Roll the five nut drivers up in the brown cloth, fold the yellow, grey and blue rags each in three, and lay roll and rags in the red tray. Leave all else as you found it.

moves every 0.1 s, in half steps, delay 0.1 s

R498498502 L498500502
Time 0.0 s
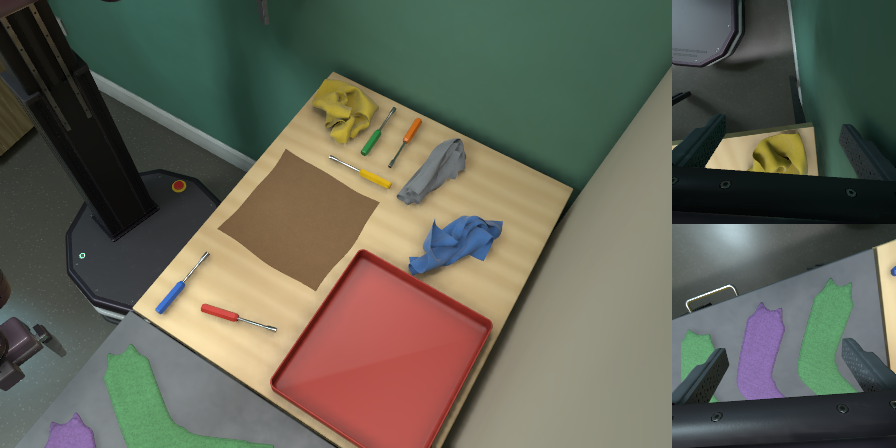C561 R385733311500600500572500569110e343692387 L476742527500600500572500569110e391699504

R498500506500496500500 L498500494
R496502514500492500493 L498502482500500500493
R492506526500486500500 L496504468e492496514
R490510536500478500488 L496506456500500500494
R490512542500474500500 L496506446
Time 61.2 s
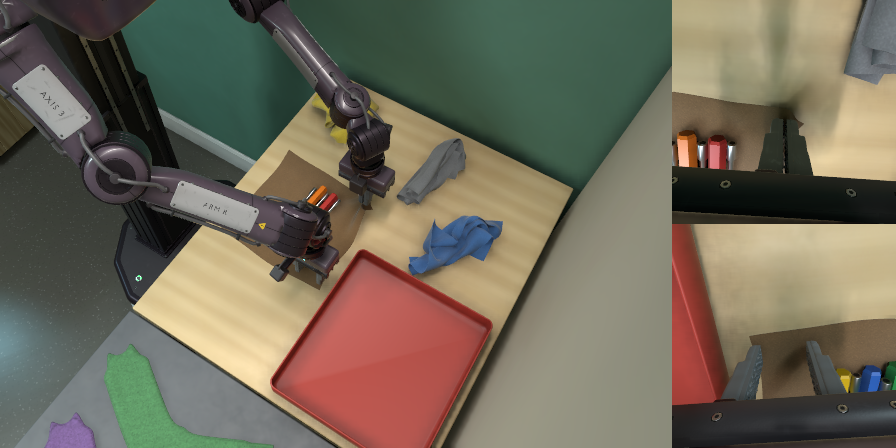C561 R493786379500600499415500553042e423682376 L523784423503600498584496446002e465697489

R496504502
R498502502
hold
hold
hold
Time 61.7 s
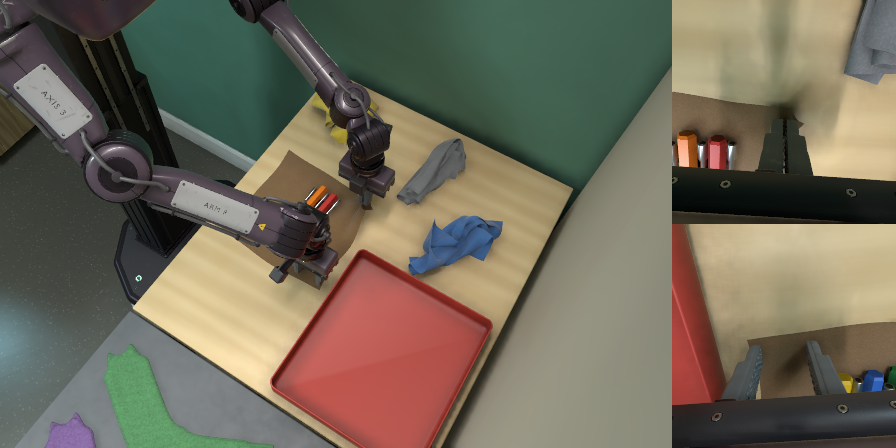C561 R493787379500600499415501553042e423682377 L523784423503600498584496446002e465697489

R496500500
hold
R496502502
R498502502
R498502502
R498502502
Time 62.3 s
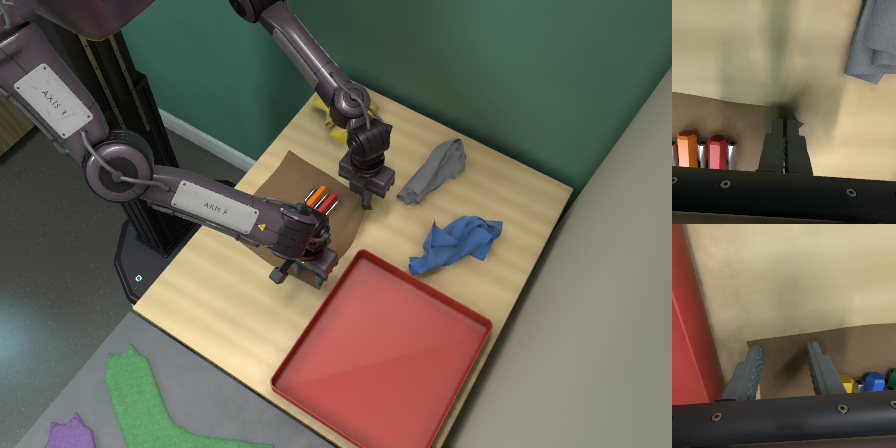C561 R492788379500600499415500553042e424682377 L523784423503600498584496446002e465697489

hold
R498504502
R498502502500500500497
hold
hold
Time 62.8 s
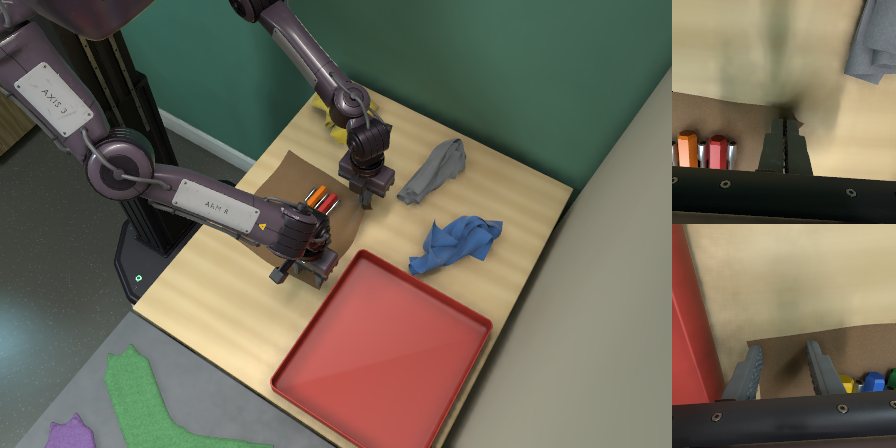C561 R492788379500600499415500553042e424682378 L523784423503600498584496446002e465697489

hold
R496502502500500500497
hold
R496502500500500500497
hold
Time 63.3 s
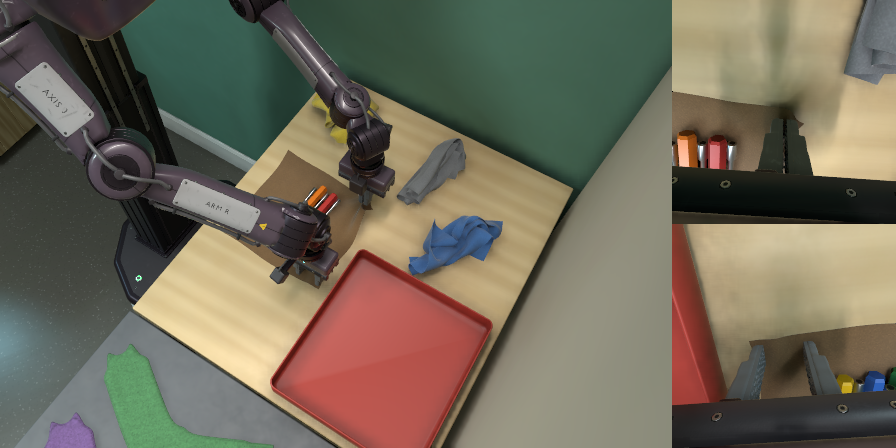C561 R493788379500600500415500553037e424682378 L523784423503600498584496446002e465697489

hold
hold
R496504500500500500496
hold
R496502502
hold
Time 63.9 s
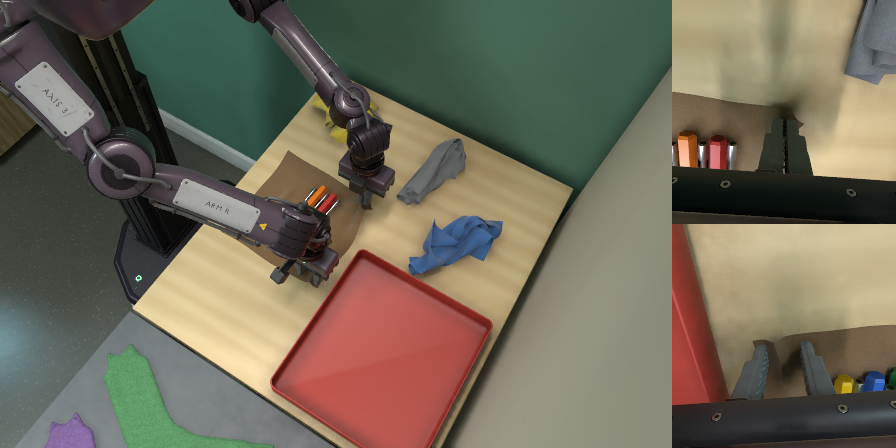C561 R493788379500600500415500553030e425682378 L523784424503600498584496446002e465697489

R496502500500500500495
hold
hold
hold
R496504500500500500496
hold
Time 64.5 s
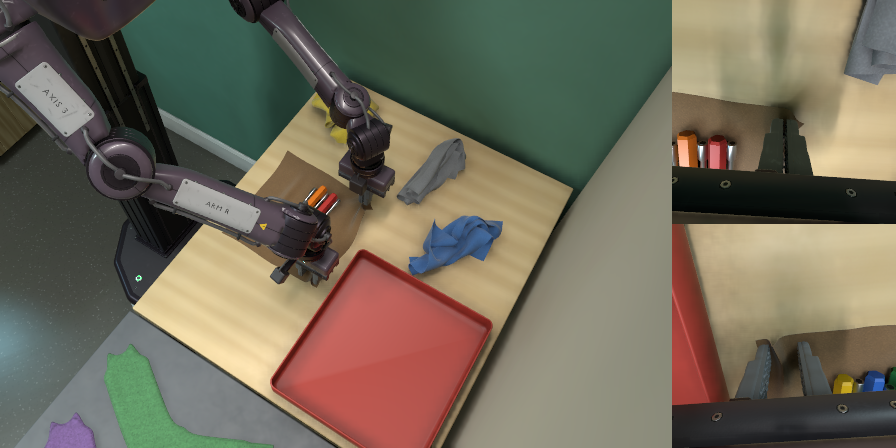C561 R493788379500600500415500553022e425682378 L523784424503600498584496446002e465697489

R496502500
hold
R496502500500500500495
hold
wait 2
R496502500500502500496
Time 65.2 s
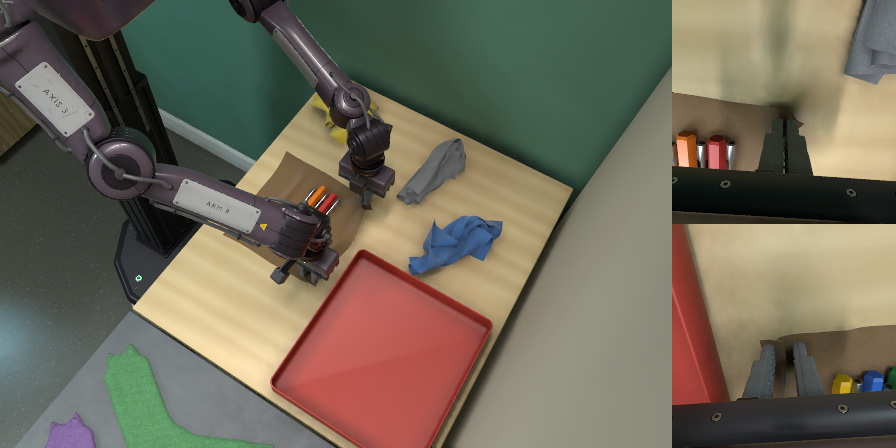C561 R493788379500600500415500553017e425682378 L523784423503600498584496446002e465697489

hold
R494504500500500500497
hold
R494502500500500500494
R494502500500500500494
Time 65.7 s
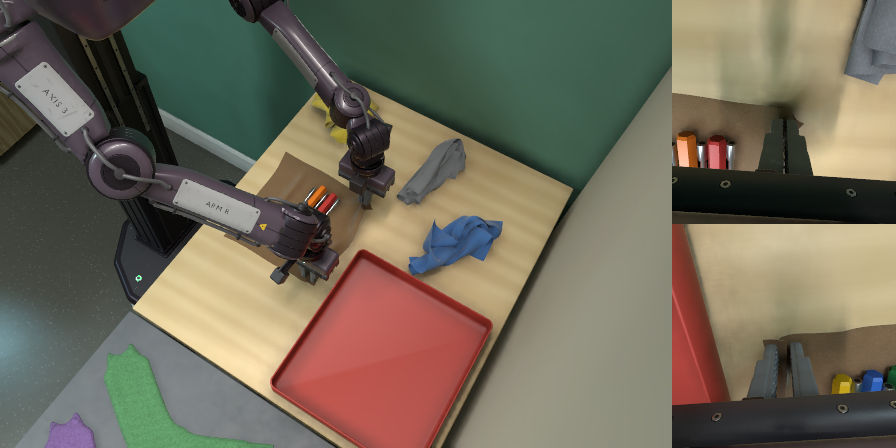C561 R493788379500600500415500553012e425682378 L523784424503600498584496446002e465697489

hold
R494504500
hold
hold
R496502500
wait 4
R494504500
hold
R494502500
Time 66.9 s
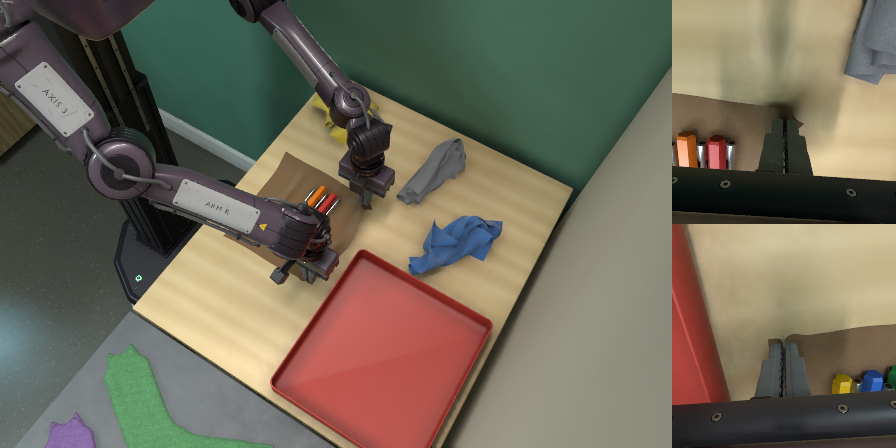C561 R493788379500600500415500553003e424682378 L523784424503600498584496446002e465697489

hold
hold
R494504500
hold
hold
R496502500
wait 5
R494504500
hold
R494502500
hold
hold
R496504500
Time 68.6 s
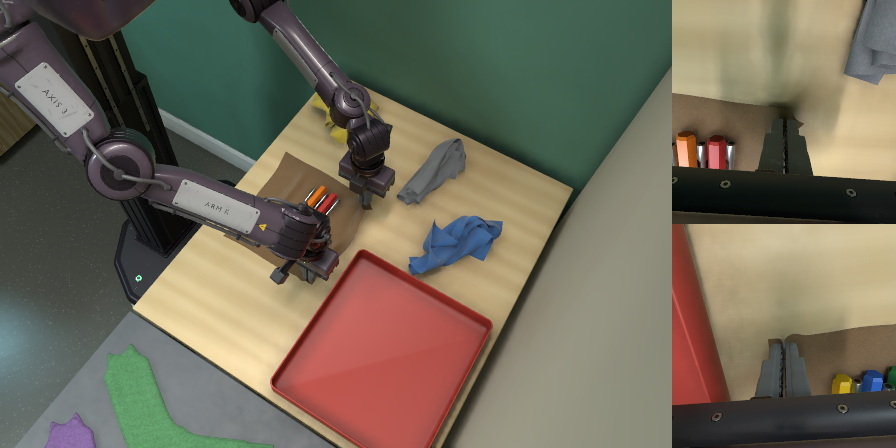C561 R493788379500600500415500553003e424682378 L523784424503600498584496446002e465697489

hold
hold
R494502500
hold
hold
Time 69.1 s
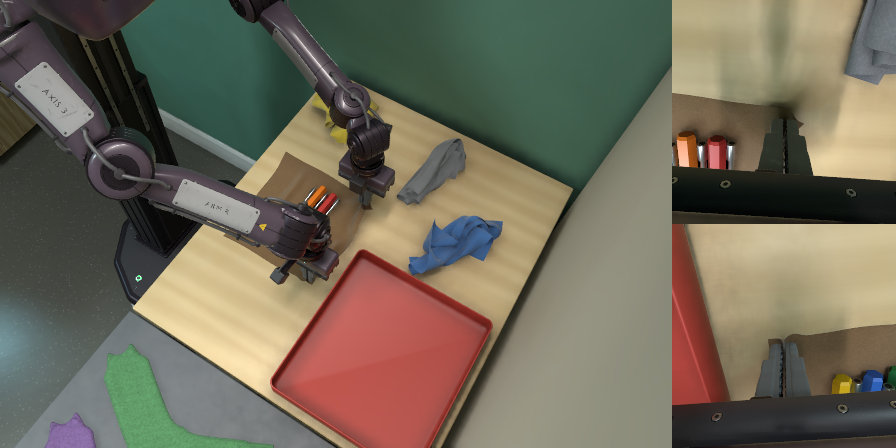C561 R493788379500600500415500553003e424682378 L523784424503600498584496446002e465697489

hold
hold
R496504500
hold
hold
R494502500
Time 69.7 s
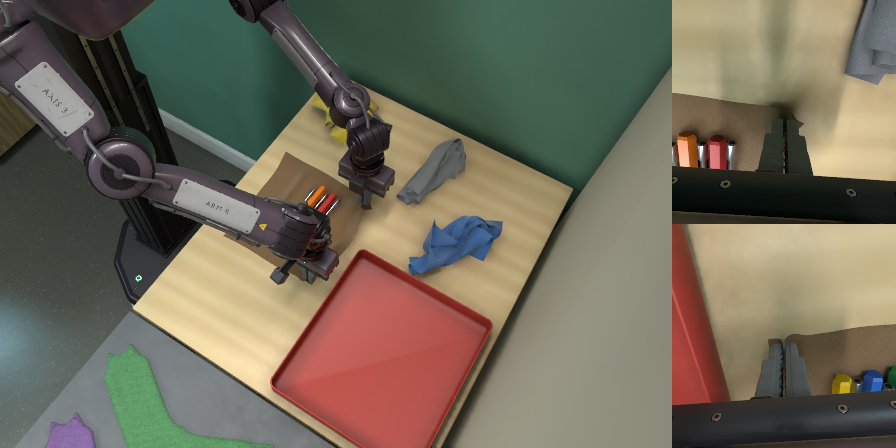C561 R493788379500600500415500553003e425682378 L523784424503600498584496446002e465697489

hold
hold
hold
R496504500
hold
hold
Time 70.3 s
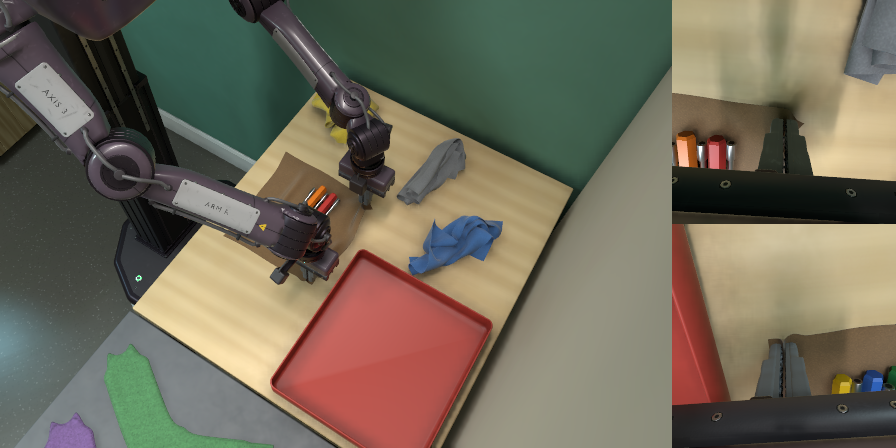C561 R493788379500600500415500553003e424682378 L523784424503600498584496446002e465697489

R494502500
hold
hold
hold
hold
R496500500498500500500 L498496502
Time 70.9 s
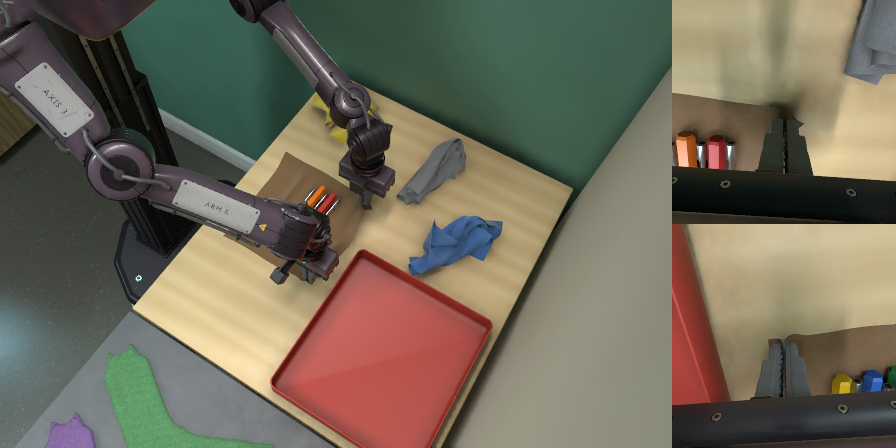C561 R493788379500600500415500553003e424682378 L523784423503600498584496446002e465697489

R494496500498500498500
R494492500498500496500 L498494502498500498500
R496486502496500494500 L496490502
R496482502496500494500 L494488504498500496500
R494480502496502494500 L492488506498500496500
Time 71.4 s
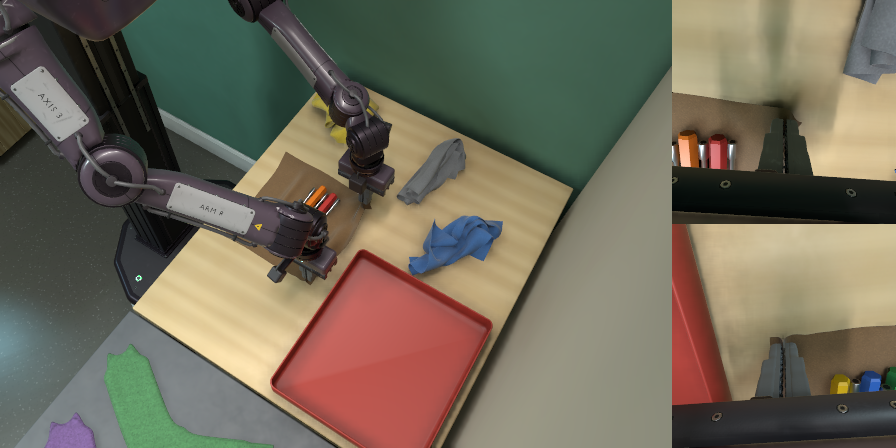C561 R492787379503600498415503553002e420684375 L523783424504600497584495446002e464698490

R494480504494502494500 L492488508496500496500
R492478504494500492500 L492486506496500494500
R490476506494500492500 L488484510496500492500
R486476508494500492500 L486478510494500490500
R484476510494500490500 L482478512494500490500
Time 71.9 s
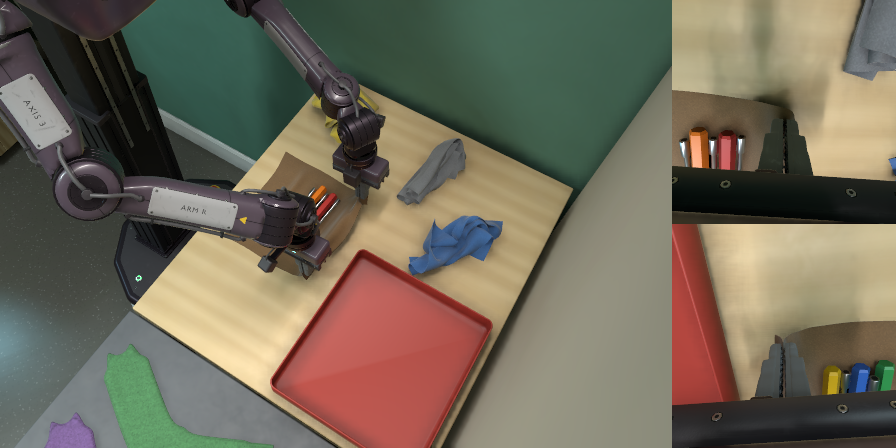C561 R491781380509599493416512554002e412685370 L521779425509599494584489447002e460700496

R482480510494500490500 L482480512494500492500
R484484510494500490495 L482484514494500492500
R484486510494500492500 L484488514494500490500
R482488510494500490500 L482490514494500490500
R482488512494498490500 L482490512492500490500
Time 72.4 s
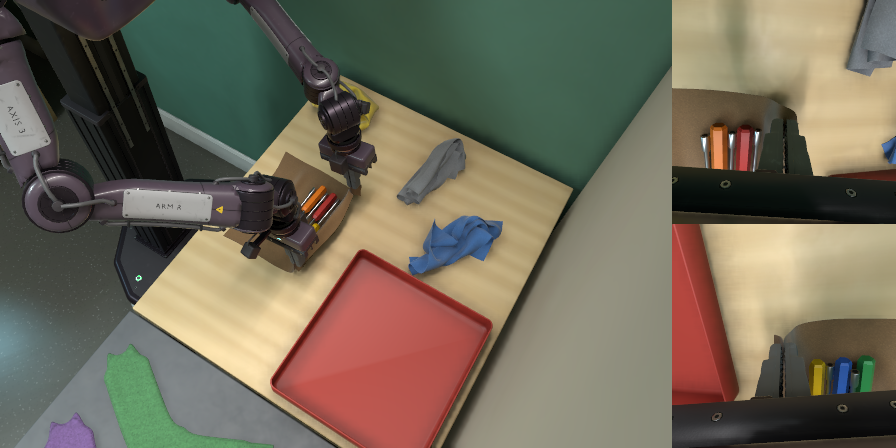C561 R487776382518598488418521553002e402686366 L516775428517598489583480447002e455701507

R480490514494498490500 L480490512492500488500
R478492514492500488500 L480492514494500488500
R478492514492500488500 L478494516494500490500
R478494514494500490500 L480494514492500490500
R480496514494500490500 L480496512492500490500
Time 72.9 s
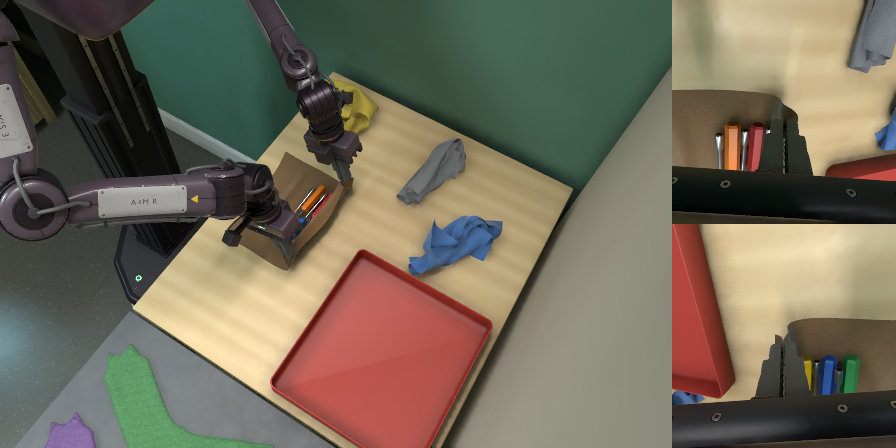C561 R481774386528594482420534550002e394684361 L511773432528594482580467449002e453700519

R480498514492500488500 L480498514494500490500
R480500512492500488500 L480502514494500488500
R480500512492500490500 L480502512492500488500
R482502512492500490500 L478504514492500490500
R482504514494500488500 L480504514492500490500
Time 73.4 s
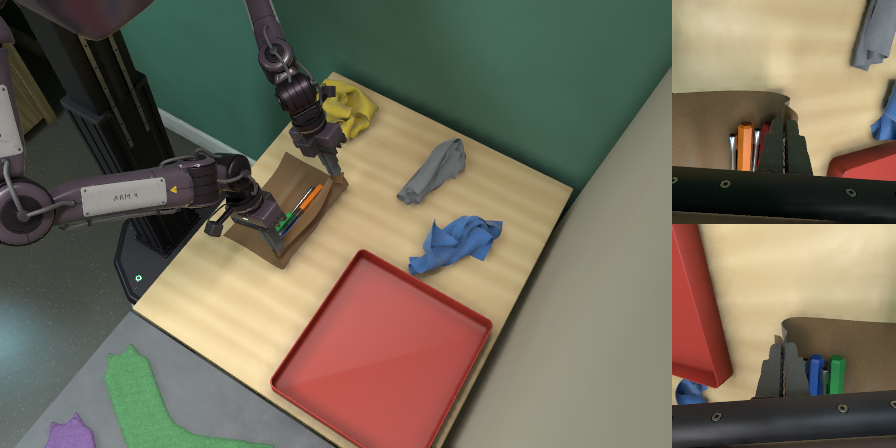C561 R476773389537590476424544548002e390681357 L506773435538590476576455452002e453697529

R480506514494500488500 L480506512494500488500
R480506512492500488500 L480508512494500488500
R482508512492500490500 L482508512494500490500
R484506510494500490500 L484508512494500490500
R488506508496500492500 L486506510494500492500
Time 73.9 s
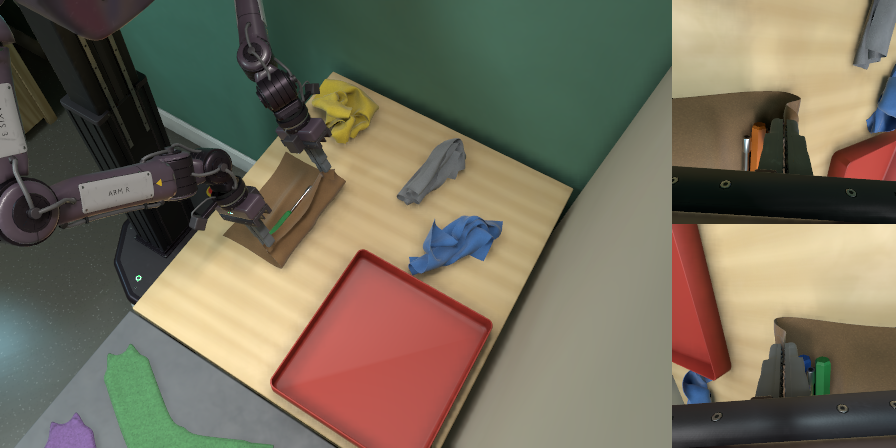C561 R471775392546584470429555545002e393679356 L500774438546584471571445455002e453695534

R492504504496500496500 L488504508
R494502502 L494502504498500498500
hold
hold
hold
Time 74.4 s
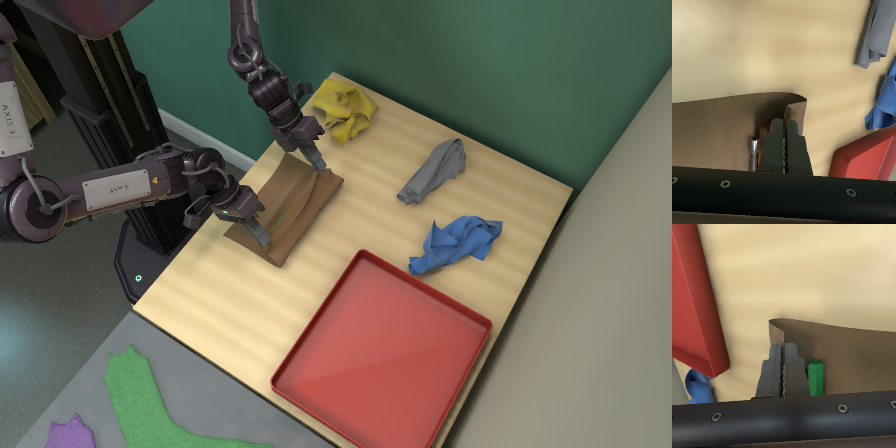C561 R470776393549581468432559543002e395679356 L498776439549581468568441457002e453694535

hold
hold
R498500504
hold
R500500502
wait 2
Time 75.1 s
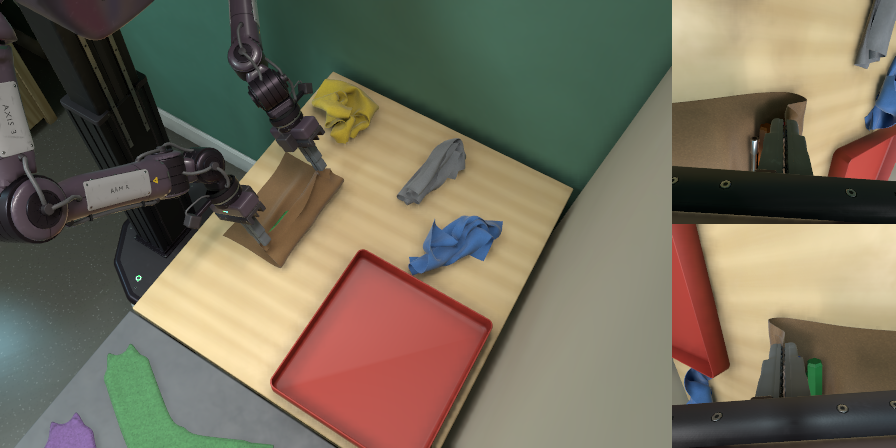C561 R470777393549581468431559543002e395679356 L498776439549581468568441457002e453695535

R498500502500500498500
R496500502498500496500 L496500502500500498500
R494500504496500496500 L494502504498500496500
R490504506496500494500 L492504506496500492500
R488506508494500492500 L490506508494500490500
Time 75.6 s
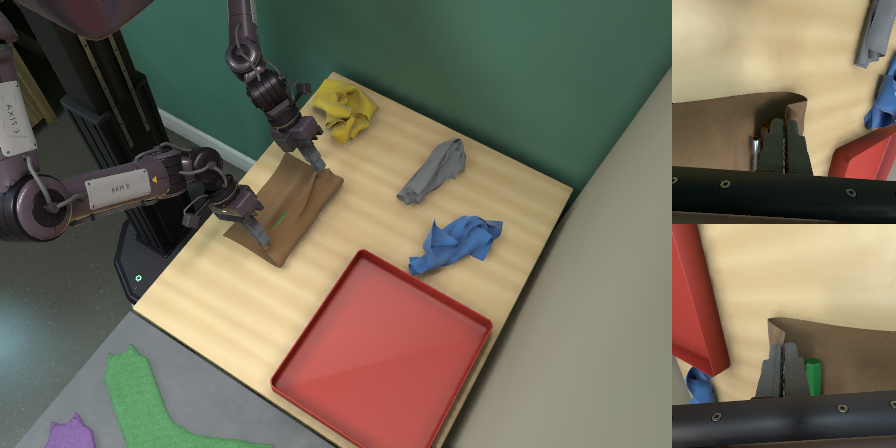C561 R469777394551580467433560543002e396680357 L498776440550580468568440457002e452695536

R488508508492500490500 L488508506494500490500
R488508508492500488500 L488510506494500490500
R488510506492500488500 L490512508494500490500
R488512506494500490500 L488512508492500490500
R490512506494500492500 L490512506494498490500
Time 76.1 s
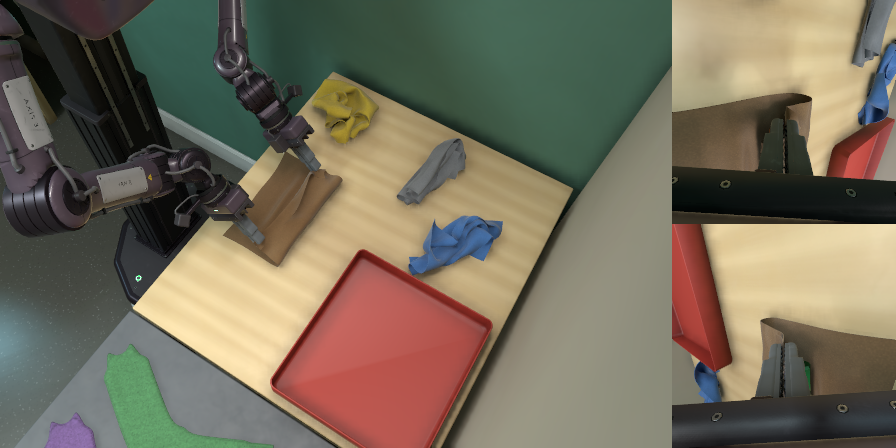C561 R466780396559572462439570538002e402682361 L495779441558572463561431461002e450695536

R492510506494500492500 L492510506496500490500
R494508504496500494500e500514518 L494508504496500494500
R494506502498500496500e490514514 L496506504496500496500
R496502502498500496500 L496502500
hold
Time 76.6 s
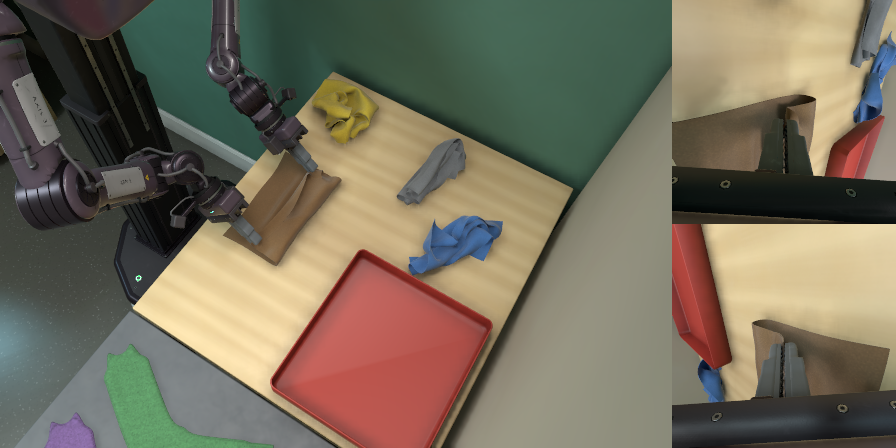C561 R465782396562567460443574536002e403685366 L494782442563567460557426464002e448695534

hold
hold
hold
R498498500500500500510 L500498502500500500505
R498498500500500500509e488504500 L500498502500500500509
R498496500e484504500 L498496502
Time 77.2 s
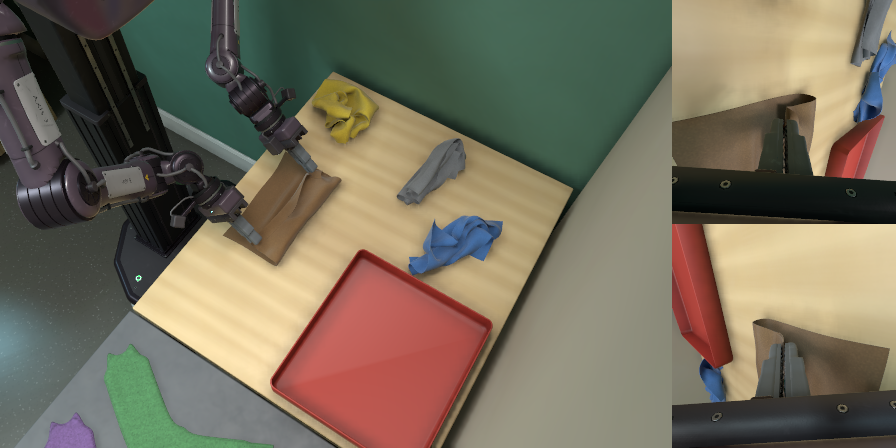C561 R465782396563567460444575536002e403686366 L494782442563567460557426464002e448695534

R498494500500500500517e488502498 L498494500500500500517
R500492500e494500498 L498494500
R500494500500500500516 L500496500500500500508
R500494500 L500496500
R500494500500500500519 L500494500500500500503
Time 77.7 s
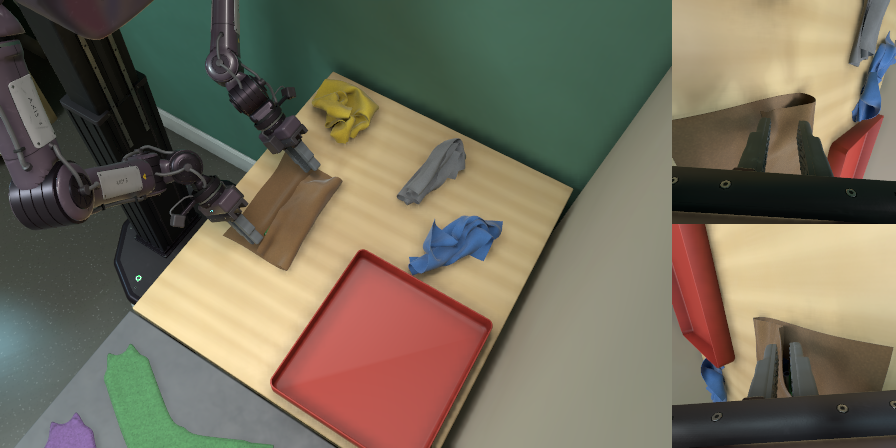C561 R465781396563567460443574536011e401686366 L494781442563567461557426464027e448695535

R498494500
L498496502
R498498502
hold
hold
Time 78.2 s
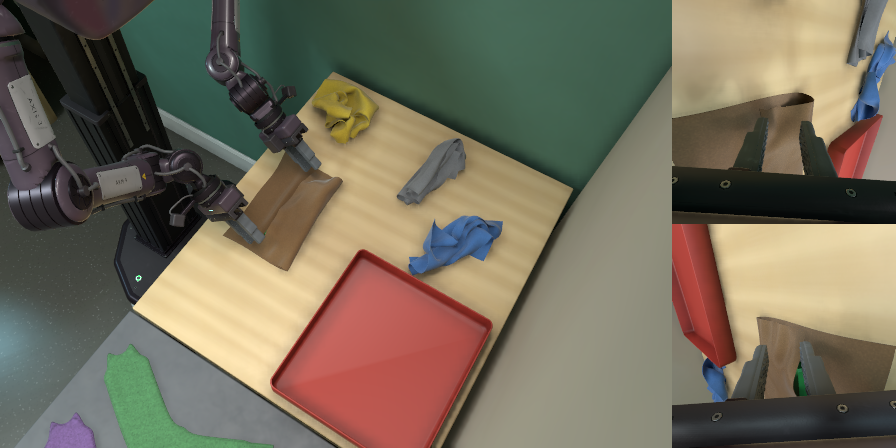C561 R465780396563567460443574536030e401686365 L494780442563567461557426464030e448695535

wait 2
R496494498500500500504 L500496500500500498500
R492488494502500502511 L502492500500498498503
R488484490504498504500 L502490500
R486480486506496504515 L502486500500498498505
R484478484506496504500 L504484500
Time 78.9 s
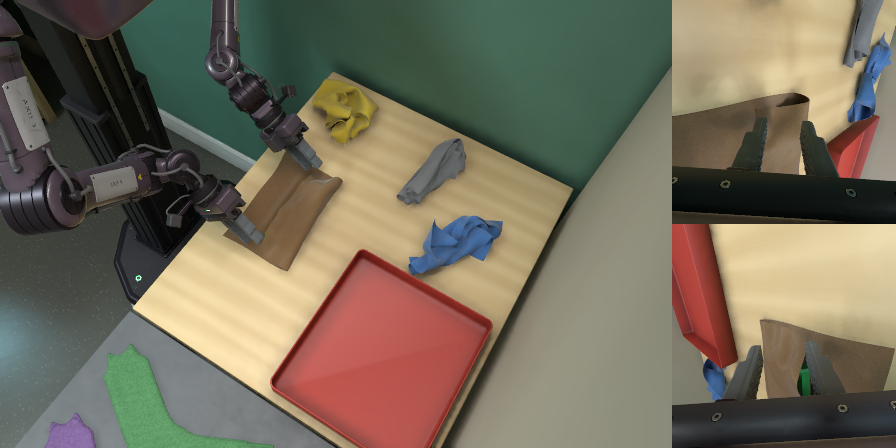C561 R463778395562569462442572537047e399684362 L495778442564567461556426464035e448695535

R482476482506498504509 L504484498502498498500
R482474482508498504500 L506484498
R482476484508498506507 L506482498500498496504
R482478484506498506500 L504484500500498496500
R484478486506496504504 L502486500500498498500
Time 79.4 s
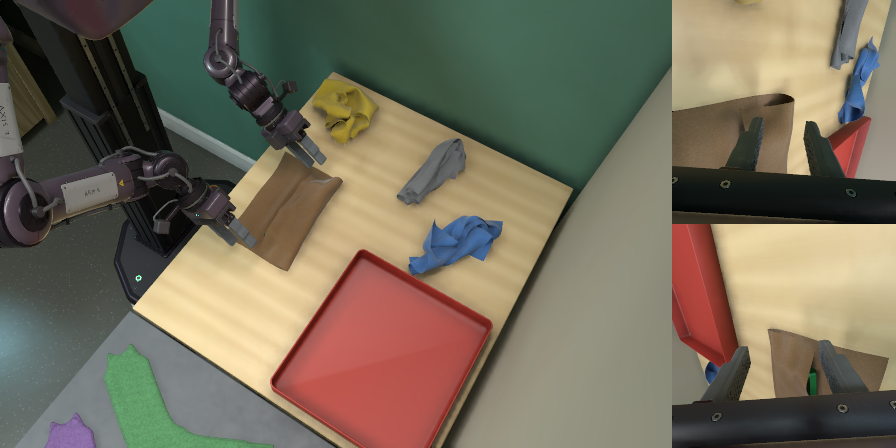C561 R459771390559574468437567540066e392676352 L496774442566565463555424465039e448695535

R488482490 L502488500
R492488492504498502500 L502492500
hold
R498498500
L500498502
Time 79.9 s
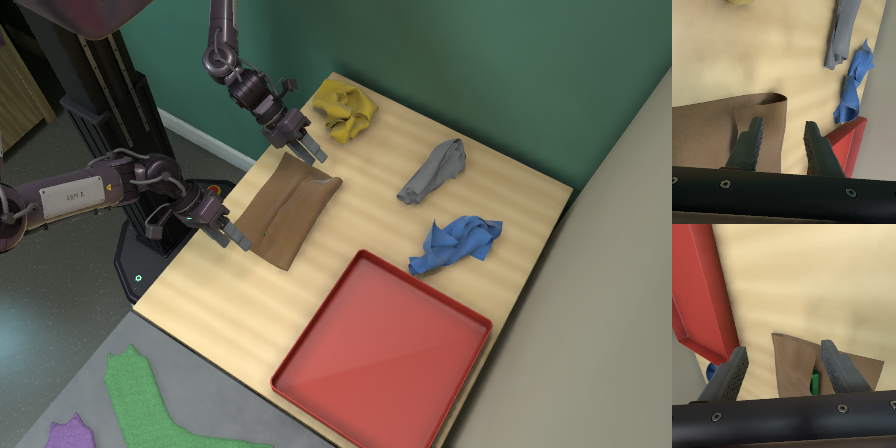C561 R457768387558577472435564541070e387670348 L497772441566565464555424465039e448695535

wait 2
R500498504
R508496508
R520494514498498500500
R530490520498496498500e510514510
R540486526498496498500e508520514
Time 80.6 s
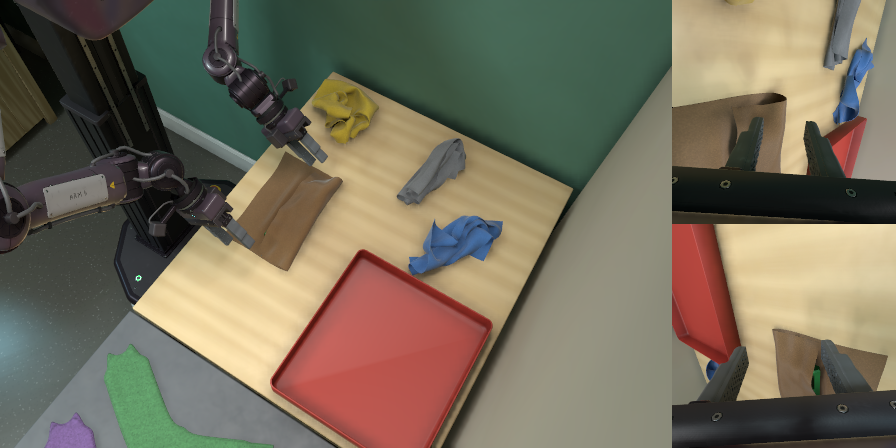C561 R459768389558577472435564540070e388671348 L497772441566565464555424465039e448695535

R548484534498494498500e510524520
R556480538496494498500e512526524
R560474541496496500500e512530530
R566470543498496500500e510534532
R568466541498496500500e510536536
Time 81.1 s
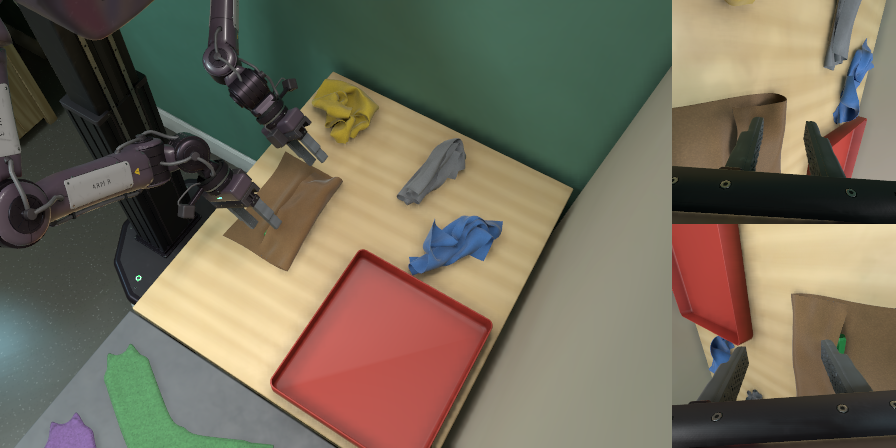C561 R473763397560575473434566536070e391678354 L497772441566565464555424465039e448695535

R568462537498496500500e510536542
R566460533500498502500e508536546
R564460527502500504500e506538552
R558462518502500506500e504538558
R550466508502502510500e501536560
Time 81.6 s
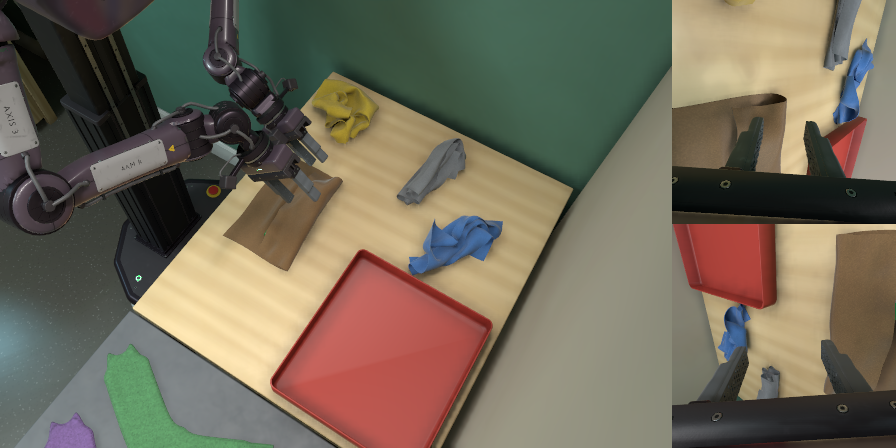C561 R492753407559576474432565534070e393688366 L497772441566565464555424465039e448695535

R542470498504504512500e501534562
R530478488508504512500e497532564
R518488480510504514500e493528566 L498498500
R506496474510506518500e493524568
R492506470512506520500e493520568
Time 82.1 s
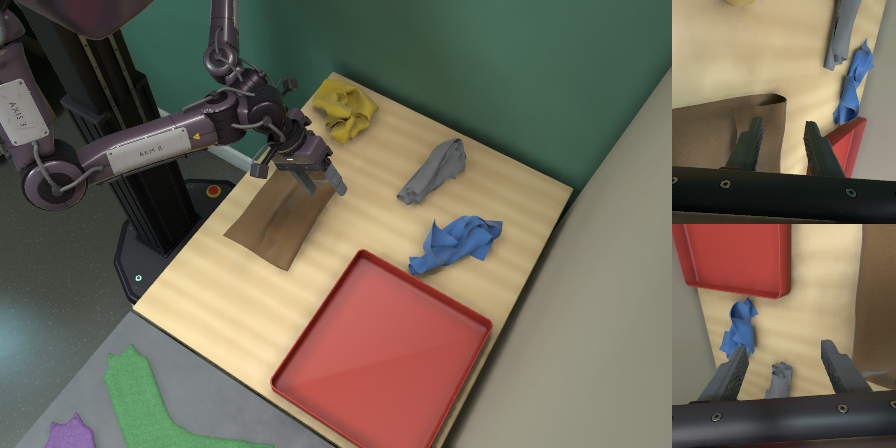C561 R502747406549584477425554539070e393697384 L497772442566565463555424465039e448695535

R480518468514504520500e491516566
R470528468516504520500e489514564
R460534472516504520500e491510560
R450540478518504520500
R444542482518502520500
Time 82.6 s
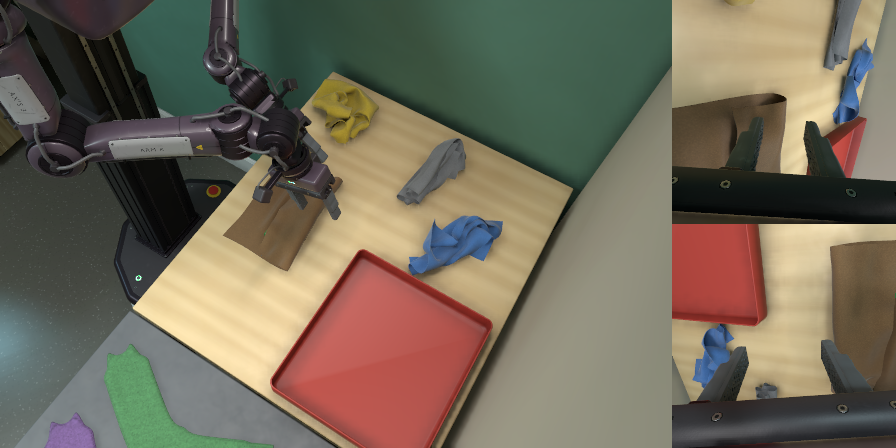C561 R497753397530595488418532548070e390702402 L497772441566565463555424465039e448695535

R442542486518502518500
R442540492518502516500
R444538498516502514500
R448532500514500512500
R456528502512500510500
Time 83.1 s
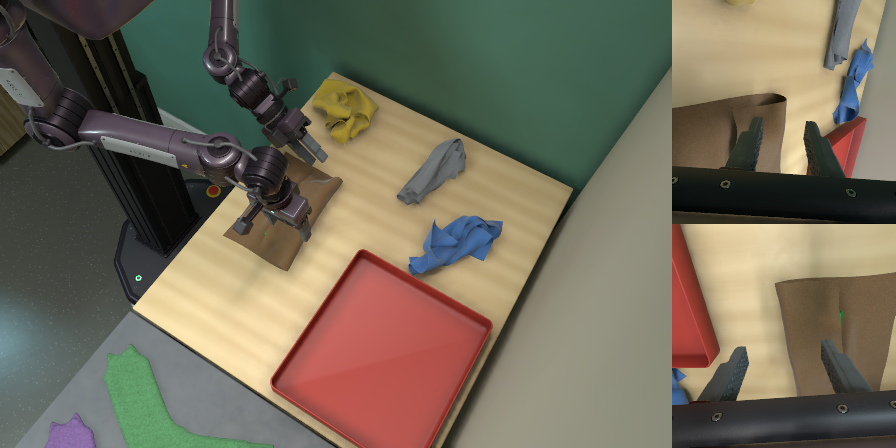C561 R482764394514599504416509553070e387702414 L497772441566565463555424465039e448695535

R464520504508500508500
R474514502506500504500
R486506500
hold
hold
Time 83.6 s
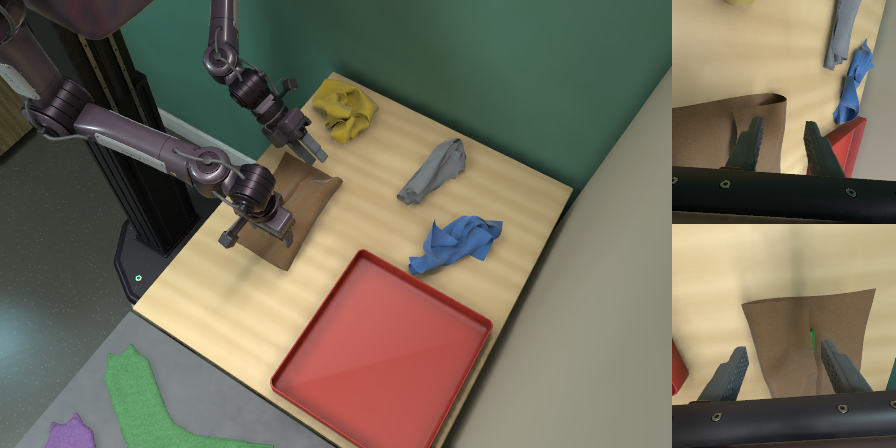C561 R473769394508599512415500553070e385701419 L497772441566565463555424465039e448695535

R498498500500500502500
hold
hold
L502500496502498502500
L508504488506496506500e492508482
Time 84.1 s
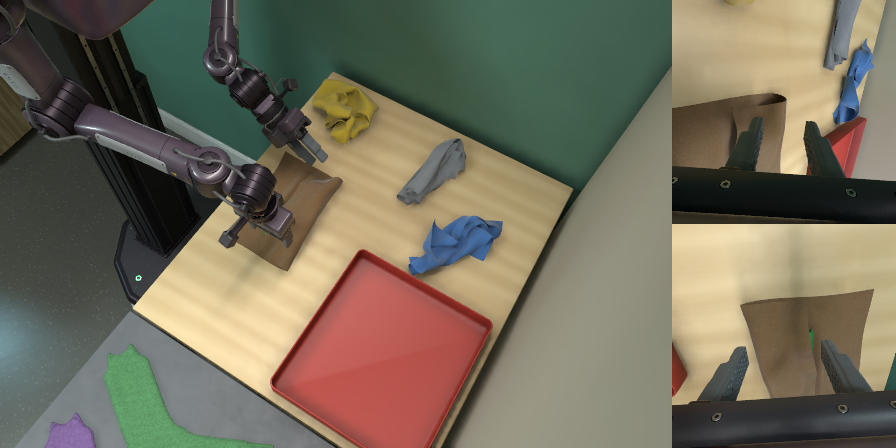C561 R473769394507599512415500553070e385701419 L497772441566565463555424465039e448695535

L516506478508494514500e486512470
R498500500 L520508470512494522500e484516462
L524506466516494528500e482518450
L520504468518494536500e479520440
L512500472518498542500e477516434
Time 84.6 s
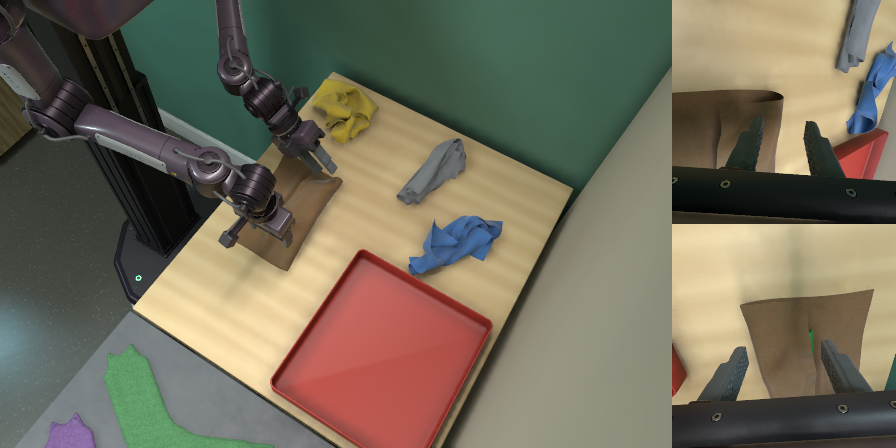C561 R473769394507599512415500553070e385701419 L502774435557578473568438462039e445699526

L504494478516502544500e475514430
L494490488514504546500e475510428
L482486496512508546500e477506430
L474484502510510544500
L472484504506510538500
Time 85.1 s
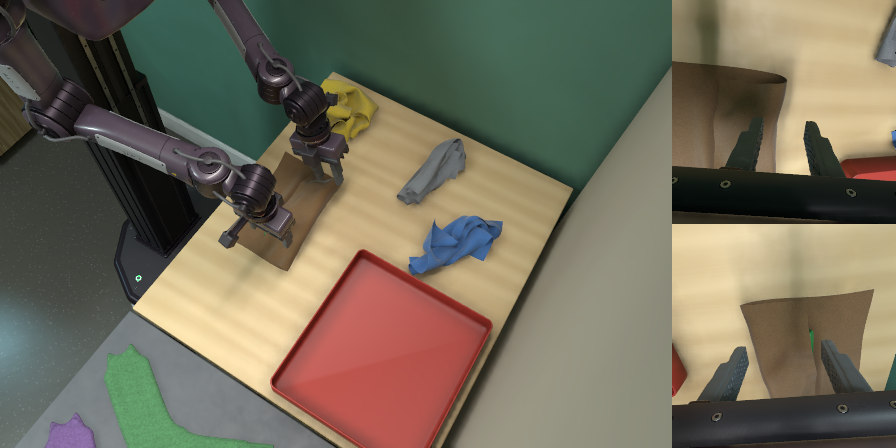C561 R473769394507599512415500553070e385701419 L503773430519597485585476453039e438702508

L474484506504510530500
L480488506502508522500
L488492504502504512500
hold
hold
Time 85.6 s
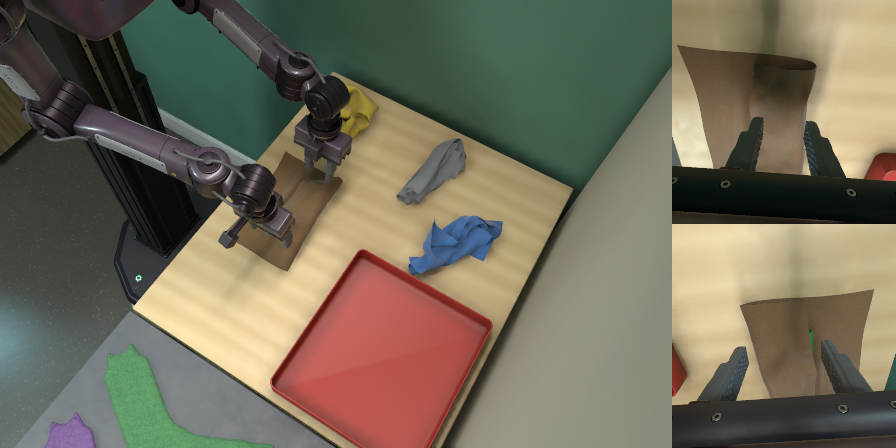C561 R473769394507599512415500553070e385701419 L497769431493599488584500446039e434701498

R504500506500500498503 L498502500500500500506
R508502512500500498510 L496504500498500500518
R510506516 L494506498
R512508520502500500518 L492508496498498500531
R514510522 L492510496
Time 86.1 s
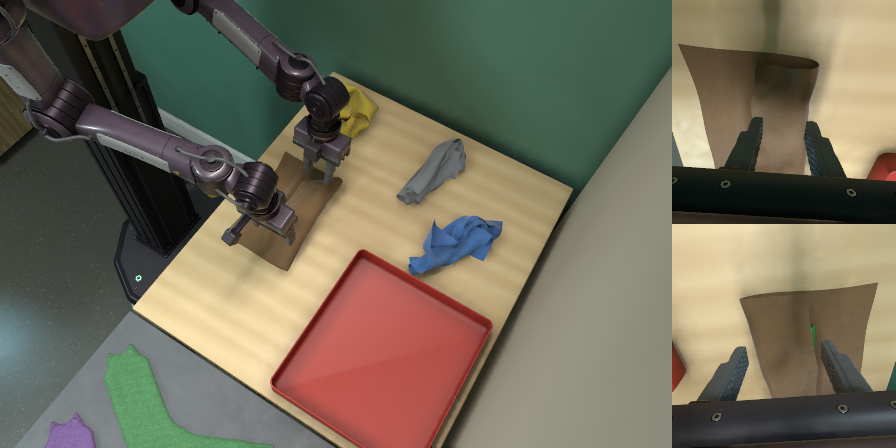C561 R475770396508599512415500553070e386701419 L497770431492599488584500446040e434701497

R516510522502500498510 L492512496498500502522
R514512520 L492514496
R512512518502502498500 L494512496498500500500
R506508510 L494506496
R500500504500500498500e502500492
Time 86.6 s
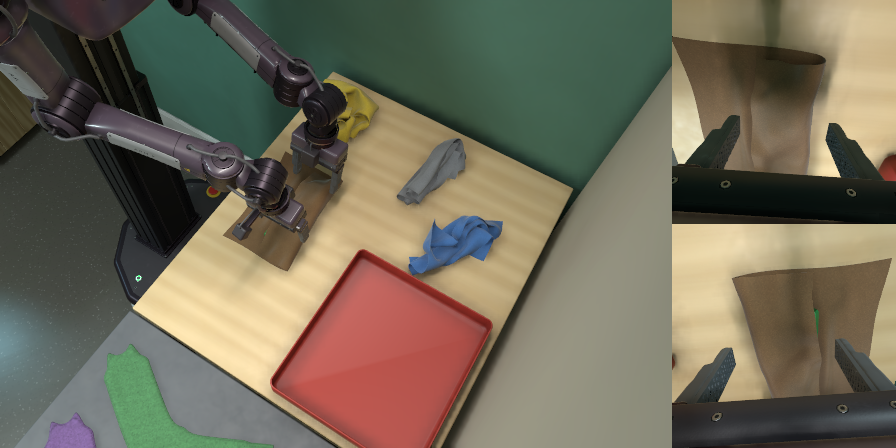C561 R479774402509599514416500554097e389701419 L495774429491599486585500447083e433701496

R498498500e498502484
R498498500500500500507e500502484 L498500502500500500513
R500504504e504502488 L498504500498500500500
R504510510502500498500e508500490 L496508496
R506512512e510500494 L496512496
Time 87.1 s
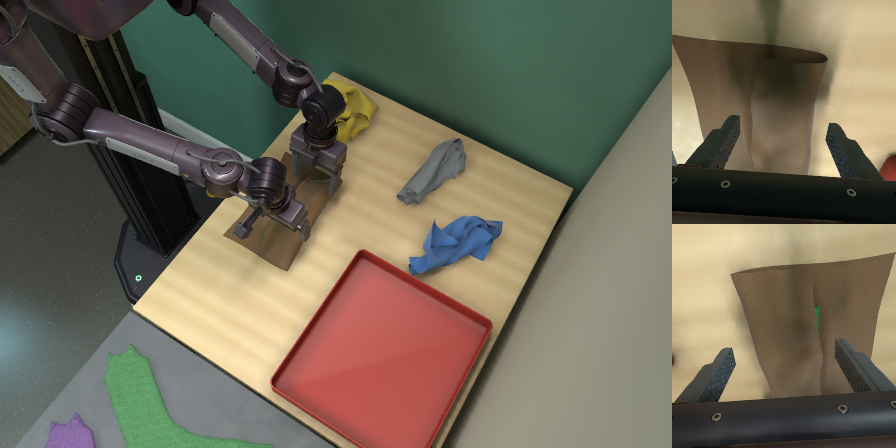C561 R480774402509599514416500554102e389701416 L494775429491599486585500447083e433701496

R506514512 L496514496
R504516510 L494516496e510502498
R504514506 L496514496e512502500
R502516504 L498516500e510502498
R500518502 L498518500e508500496
